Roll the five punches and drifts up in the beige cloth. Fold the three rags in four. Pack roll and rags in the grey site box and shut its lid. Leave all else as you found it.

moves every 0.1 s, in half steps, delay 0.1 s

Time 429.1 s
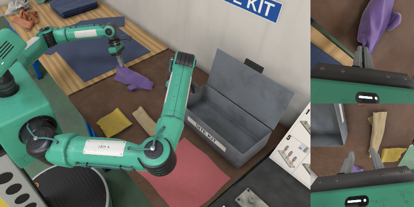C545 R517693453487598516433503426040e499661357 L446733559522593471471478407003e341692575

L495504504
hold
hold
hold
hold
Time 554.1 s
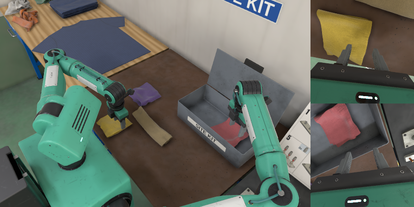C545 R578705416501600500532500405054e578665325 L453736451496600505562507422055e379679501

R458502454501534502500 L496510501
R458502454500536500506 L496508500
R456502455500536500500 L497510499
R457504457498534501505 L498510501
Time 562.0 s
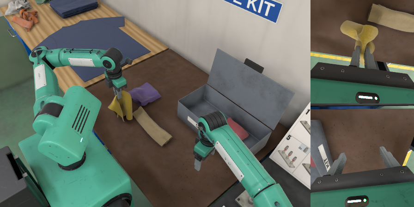C545 R544713386500600500433500426085e579664300 L453708470500600500562500421012e367673497

hold
hold
hold
hold
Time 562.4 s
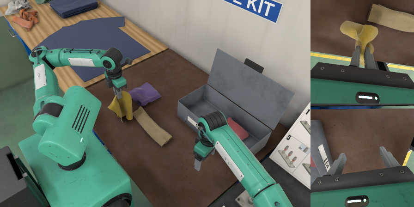C545 R544713386500600500433500426085e579664300 L453708470500600500562500421012e367673497

hold
hold
hold
hold
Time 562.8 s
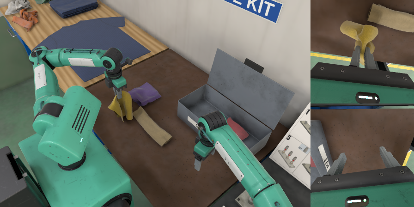C545 R544713386500600500433500426085e579664300 L453708470500600500562500421012e367673497

R501498497 L503488492500504500500
R504496494501502502500 L509474486500508500500
R510496492501504502500 L516460474500516500500
R511494489503504501500 L521448466500522500500
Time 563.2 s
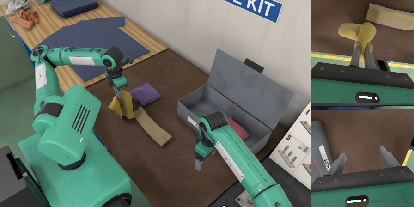C545 R545712385499600500432500426085e579664299 L455705468500600500558500418012e369672497

R515494488503506501500 L525442460500528500500
R516492487503506501500 L529438454500532500500
R516492487503506501500 L532440451500532500500
R516494487501506502500 L532446451500532500500e569458505
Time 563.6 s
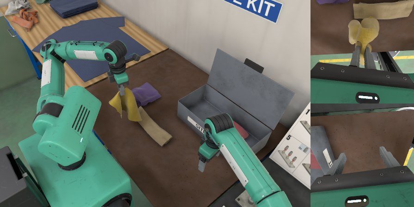C545 R548711383498600502429500429085e579665295 L461692459500600500538500408012e381666500

R515494488501506502500 L533458453500530500500
R515494488503506501500 L532470451500530500500
R515494488503504501500 L533478448500530500500e566470498
R515494488503504501500 L538480444500530500500e561454491
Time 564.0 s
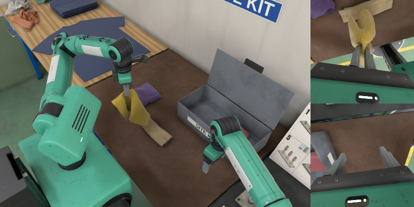C545 R552710381497600503426500433085e578665290 L468684448500600500515500401011e396658501

R516494487503506501500 L541480441500530500500e567456489
R516494487503506503500 L540480439500530500500e577468487
R515494488 L544484437499530498500e582478485
R515494488501504502500 L545486435499530498500e584478480
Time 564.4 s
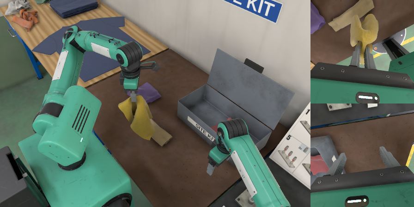C545 R556709378496600506424500435085e577666285 L478680435500600500492500400011e411649498

R515494488503504501500 L543486436500530500500e583478476
R515494488503504503500 L545488435500530500500
R513494489 L543490436499530498500
R513496489503502501500 L542492438499528498500
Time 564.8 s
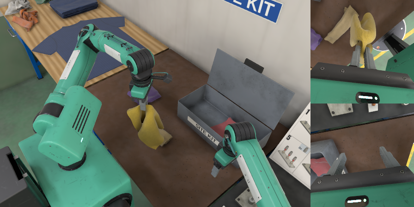C545 R559708375494600507422500438085e576667281 L488677420500600500468500405011e430643492

R511498489 L540496443500526500500
R509498490 L537498442500526500500
R509498490501500502500 L539500440499526498500
R511498489 L542504436499526498500e565494457
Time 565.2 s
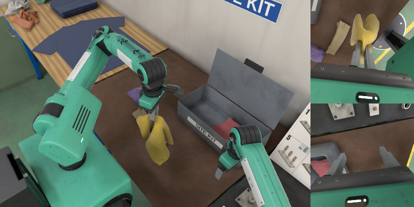C545 R562708373493599508421500438085e576668277 L498676406500600500450500414011e446641484

R511498489503500501500 L543506436500526500500
R509496490 L543506434500526500500
R509498490503500501500 L542506436499526498500
R507498491 L537506442499524498500
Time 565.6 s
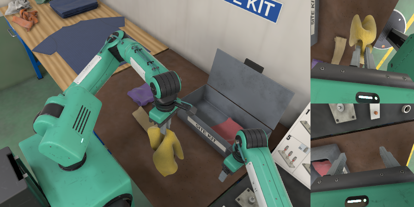C545 R565708371492599510422500438085e575669274 L508678392499600500433499426011e462641473

R505498491 L531508449499520498500
R504498494500500500500 L527506459499516498500
R501498497 L519504471500512500500
R499498498 L510502481500508500500
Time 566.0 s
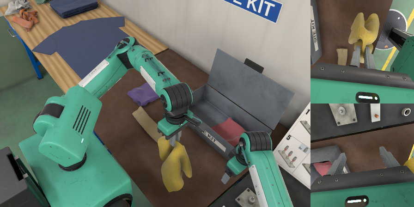C545 R567708369491599511421500438085e574670272 L515680380499600500422499437011e473642462

R499498498 L503500490
hold
hold
L496498501
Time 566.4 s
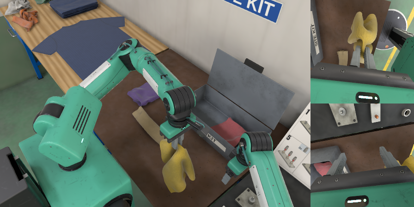C545 R567708369491599511421500438085e574670271 L516680379500600499421499438011e474642461

hold
R496498501 L496498501
R494498502 L494498502
hold
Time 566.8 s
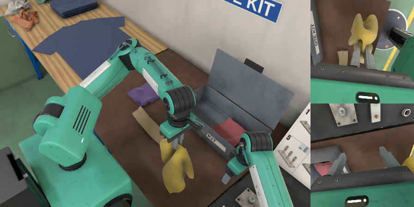C545 R567708369491599511421500438085e574670272 L516680379500600500421499438011e474642461

hold
hold
hold
hold
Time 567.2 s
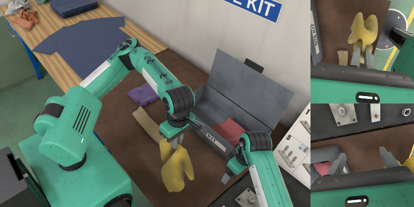C545 R567708369491599511421500438085e574670272 L516680379500600499421499438011e474642461

hold
hold
hold
hold
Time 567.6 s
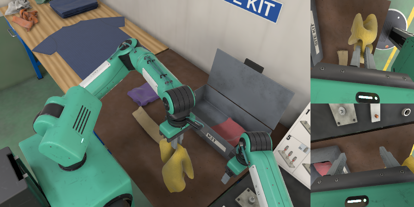C545 R567708369491599511421500438085e574670272 L516680379500600500421499438011e474642461

hold
hold
L496512500
L492526501e500510506
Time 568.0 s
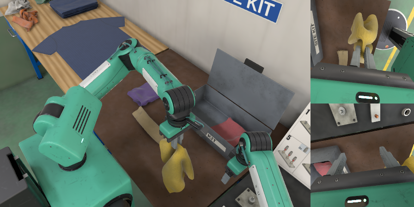C545 R567708369491599511421500438085e574670272 L516681379500600500421499438011e474643461

L491538504e498514512
L489542504
L486538508
L482530514
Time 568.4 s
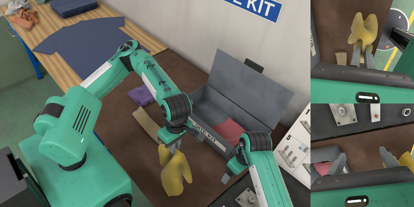C545 R567708369491599511421500438085e574670272 L514689380500600500421499438011e474645463

L475526523
L469524531
L464522540
L458520547
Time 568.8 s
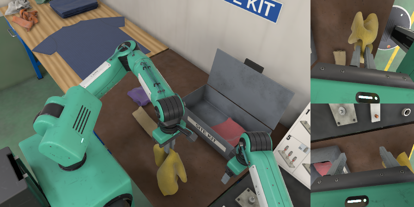C545 R567708369491599511421500438085e574670272 L509695386500600499421500438011e471649469

L456520547
L456518547
L456518547
L458520547e449516539
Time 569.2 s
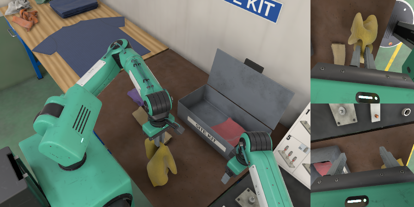C545 R567708369491599511421500438085e574670272 L500700397500600499421500438011e461654479

L461522543
L462522541
L464522540
L464522540
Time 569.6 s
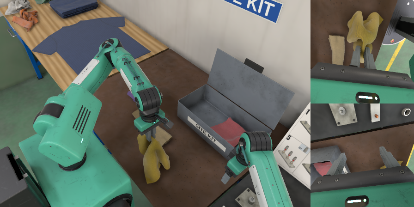C545 R567708369491599511421500438085e574670271 L492705406500600499421499438011e450658488

L463522538
L463522538
L466522539502500499500
L464522540
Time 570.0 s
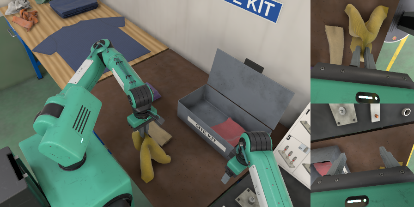C545 R567708369491599511421500438085e574670271 L484711415500600499421499438011e439663495

L463522538
L463522538e435518521
L464522540
L464522540
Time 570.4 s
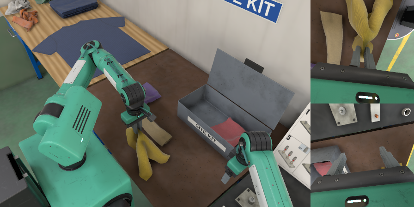C545 R567708369491599511421500438085e574670271 L477716424500600500421500438011e425668500

L464522540
L464522540
L464524540
L464524540
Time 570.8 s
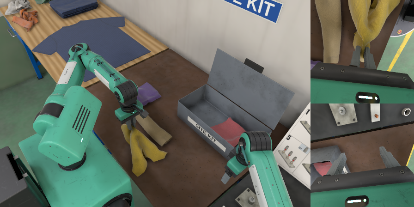C545 R567708369491599511421500438085e574670271 L469721433500600499421500438011e410673503

L464522540
L466522539
L467520537
L467520537
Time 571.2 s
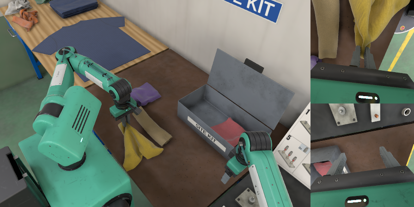C545 R567708369491599511421500438085e574670271 L462727443500600499421500438011e393678503

L467520537
L467520537
L468520538
L468518538
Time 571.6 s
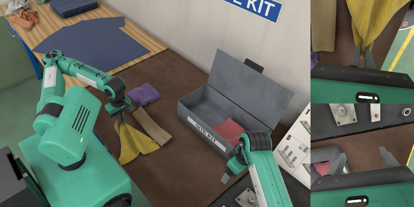C545 R567708369491599511421500438085e574670271 L455731451500600499421500438011e377680500

L469518536
L472516533
L479512523
L486508514
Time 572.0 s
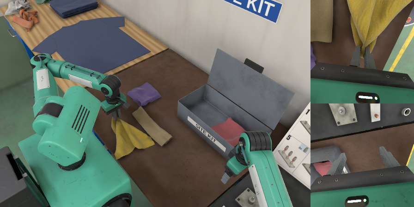C545 R567708369491599511421500438085e574670272 L449736459500600499421500438011e364682496

L494502507
hold
hold
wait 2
L501498497
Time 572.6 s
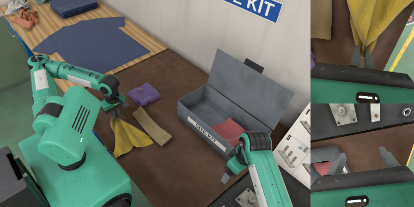C545 R567708369491599511421500438085e574670272 L448736461500600500421500438011e361682495

L502498495
hold
hold
hold
R494498502500498500500
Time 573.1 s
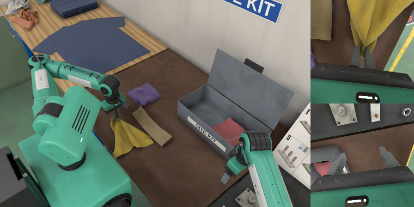C545 R567708369491599511421500438085e574670272 L448736460500600500421500438011e362682495

R488498507502494499497
R477500511501488497500e504490516
R468500517501482497496
R460500524500476496500
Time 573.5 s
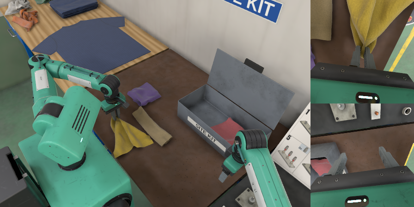C545 R563708371492599510426501433078e574669273 L448736460500600500421500438011e362682495

R455500527500474496495
R448500531499470496500
R444502533499468496496
R440502534500466496500
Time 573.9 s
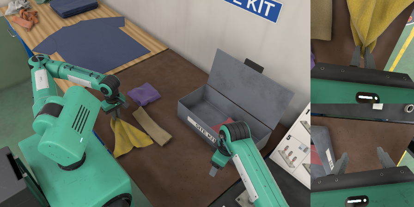C545 R553709378493599508442502419069e577668282 L448736460500600500421500438011e362682495

R439502535500464496496
R437502536500464496500e506484569
R437502538500464496496
R442502534499466496500
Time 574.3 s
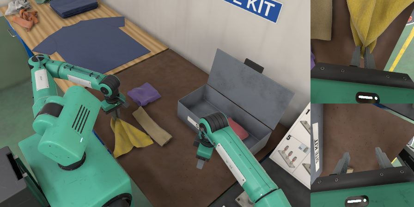C545 R539709387495600506467504406061e579665297 L448736460500600500421500438011e362682495

R443502531499468496500
R445502528499470498500
R448504527499470498495
R446506528499470498500
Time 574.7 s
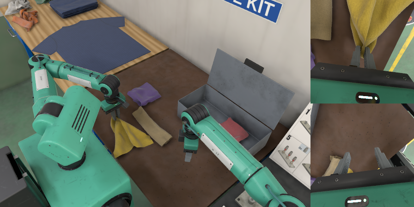C545 R526710395497600503494503400056e579664316 L448736460500600500421500438011e362682495

R441506530499468498497
R439508531501468497500e484496573
R435510532501466497500e482496574
R435510532500466500500e476498576 L499498498
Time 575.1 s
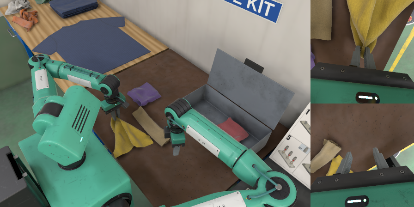C545 R512713403498600502519502402053e575663332 L448736460500600500421500438011e362682495

R435510532500466500495e472504577
R441510530499468498500e474508570
R442510527499468498500e471504567
R446510526500470500500
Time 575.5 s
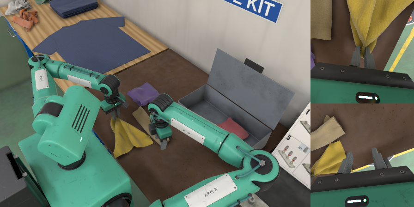C545 R500715409499600501541501409048e571663345 L448737460500600499421500438011e362682495

R451508524500474500500
R458506519500478500500
R465506514500482500497
R476504510500488500500
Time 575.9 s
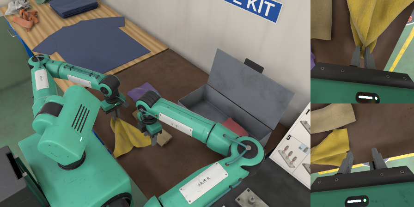C545 R490717415499600500558500418047e565664358 L448736460500600499421500438011e362682495

R487502505500494500500
R494500500500496500500
hold
hold
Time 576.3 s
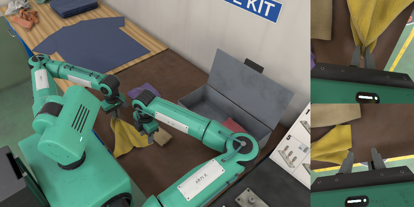C545 R487718416499600499562500421045e562664362 L448736460500600499421500438011e362682495

hold
hold
R502498495
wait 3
R501508502
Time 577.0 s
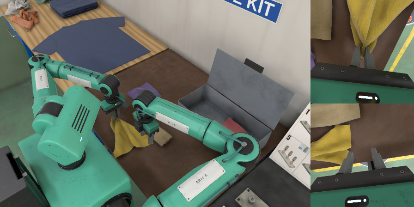C545 R487718416499600499562500421045e563664361 L448736460500600499421500438011e362682495

R502516510502498499503
R505528517
R508536525500498500500
R507544529500496500500
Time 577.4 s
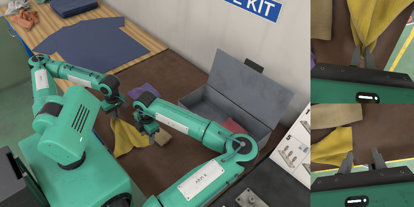C545 R488721419500600500562500422048e562667362 L448736460500600499421500438011e362682495

R508546531502496499500
R508544531502496499500
R507540528502496499503
R504530520
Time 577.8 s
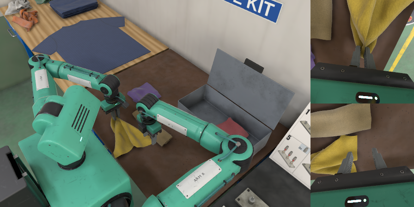C545 R490732426500600500564500424048e561673365 L448736460500600499421500438011e362682495

R503520512
R502506506
R502500499
hold
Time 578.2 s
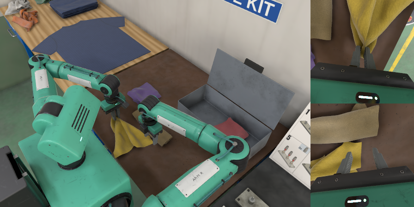C545 R491737430500600500565500424051e560676367 L448736460500600499421500438011e362682495

hold
hold
hold
R494504507500506500494
R491512516500512500489
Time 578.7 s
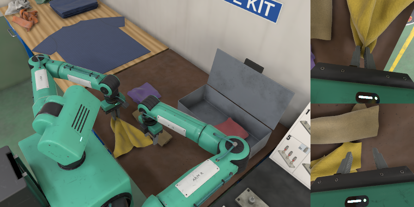C545 R491737430500600500565500424051e560676367 L448736460500600499421500438011e362682495

R488520520500516500500
R488524520500518500500
R492526512500514500500
R494522507500508500500
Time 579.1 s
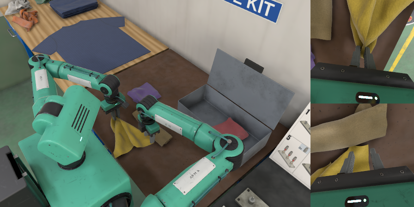C545 R489742435500600500555500416040e557679371 L448736460500600499421500438011e362682495

R496518501500504500500
R498514501500502500500
hold
R501500497
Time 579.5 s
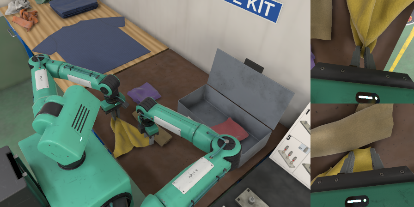C545 R488746436500600499552500415040e556681372 L448736460500600499421500438011e362682495

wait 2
R499498498
hold
R499500498
R499502498
R499504498
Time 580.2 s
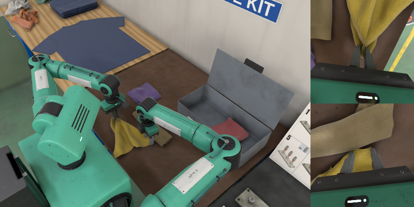C545 R488746436500600499552500415040e556681372 L448736460500600499421500438011e362682495

R501506497
R500506496
hold
hold
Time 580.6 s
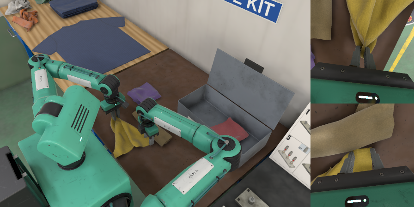C545 R488746435500600500552500415040e556682372 L448736460500600500421500438011e362682495

hold
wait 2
R499504498499502498495
hold
hold
